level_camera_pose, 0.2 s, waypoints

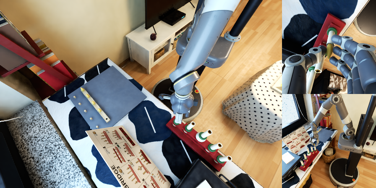R 178 646 239, 15 98 -15, 36 9 93, 13, tips 0 -17 176, 30 13 177, 0 19 179, -30 13 177. Base. Camera 831, -4 87 50, 100 4 0
R545662310515598485536509593013t500500500i500500500m500500500r500500500 B500500500

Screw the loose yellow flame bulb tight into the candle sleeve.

R545662310515598486505514599015t500498500i500502500m500502500r500502500
